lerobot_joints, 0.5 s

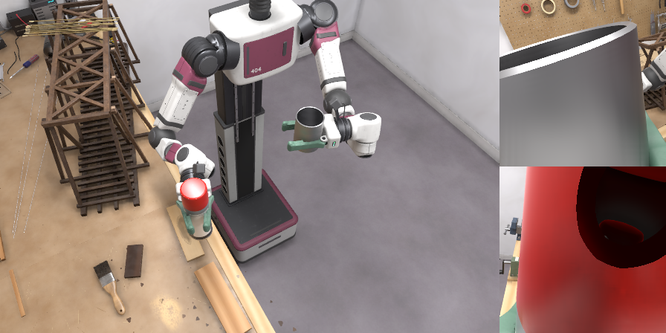R joints 4 40 114 -19 -41 -125, 530 -445 366, 95 -32 0, -32 -95 1, 20. L joints 57 -6 59 -86 89 -69, 445 -133 439, -35 -94 0, -94 35 0, 54. Torso joints 930. Camera 989 -559 1216, -52 29 -80, 49 87 0
{"right_j1.pos": 4.4, "right_j2.pos": 40.3, "right_j3.pos": 113.5, "right_j4.pos": -19.0, "right_j5.pos": -41.1, "right_j6.pos": -124.9, "right_grip.pos": 20, "left_j1.pos": 56.5, "left_j2.pos": -6.4, "left_j3.pos": 58.7, "left_j4.pos": -86.3, "left_j5.pos": 89.3, "left_j6.pos": -68.5, "left_grip.pos": 54, "t1.pos": 929.7}

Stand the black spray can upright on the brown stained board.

{"right_j1.pos": 1.2, "right_j2.pos": 38.0, "right_j3.pos": 93.4, "right_j4.pos": -47.2, "right_j5.pos": -39.7, "right_j6.pos": -96.5, "right_grip.pos": 12, "left_j1.pos": 56.4, "left_j2.pos": -6.3, "left_j3.pos": 59.2, "left_j4.pos": -86.3, "left_j5.pos": 89.3, "left_j6.pos": -68.2, "left_grip.pos": 45, "t1.pos": 929.8}
